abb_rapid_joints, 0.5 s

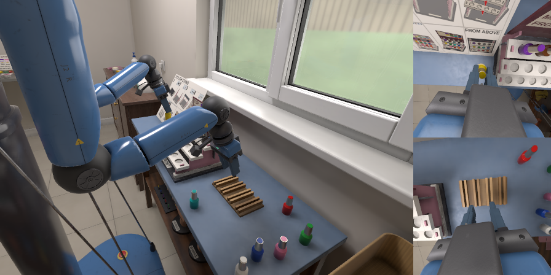R joints -10 -7 113 -1 -85 4, 457 -154 134, 34 4 -94, 11 -99 0, 34. L joints 26 -9 122 10 -96 -29, 411 333 178, 34 -3 -94, -10 -99 0, 18. Torso joints 737. Base. Camera 112 -607 535, 43 78 -46, 88 -47 3
T_ROB_R: MoveAbsJ [-10.1,-7.5,112.5,-1.3,-85.2,3.8], vmax, fine, tool0;
T_ROB_R: g_MoveTo 34.4;
T_ROB_L: MoveAbsJ [25.9,-9.3,122.4,10.2,-96.0,-29.3], vmax, fine, tool0;
T_ROB_L: g_MoveTo 17.6;
Set_torso [737.3];
Set_base [0.0,0.0,0.0];

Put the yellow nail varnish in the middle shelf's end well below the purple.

T_ROB_L: MoveAbsJ [4.0,-12.9,127.0,3.6,-94.6,-9.2], vmax, fine, tool0;
T_ROB_L: g_MoveTo 0.3;
Set_base [0.1,0.0,0.0];
